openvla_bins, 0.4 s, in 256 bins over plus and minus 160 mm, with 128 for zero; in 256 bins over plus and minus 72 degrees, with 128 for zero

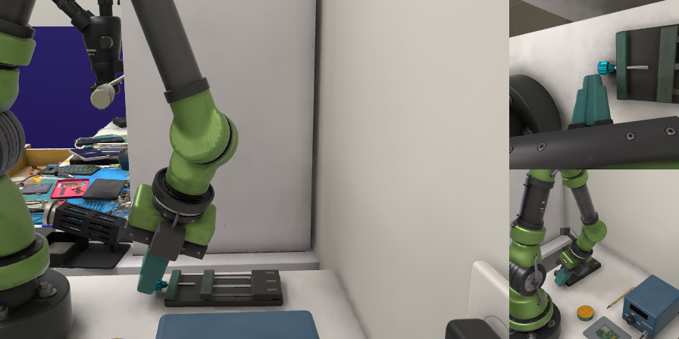R -132 137 712, -36 79 50, 93 30 21, 0. Camera 332, 0 -97 -24

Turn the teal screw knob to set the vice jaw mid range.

128 118 148 128 128 128 0
